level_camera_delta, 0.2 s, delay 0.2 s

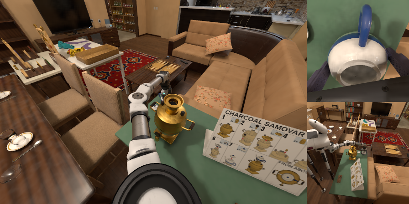R 118 624 651, 18 98 -7, 34 0 94, 110. Base. Camera 659, 0 71 70, 100 0 0

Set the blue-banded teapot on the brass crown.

R500500500500500500483 B500500500
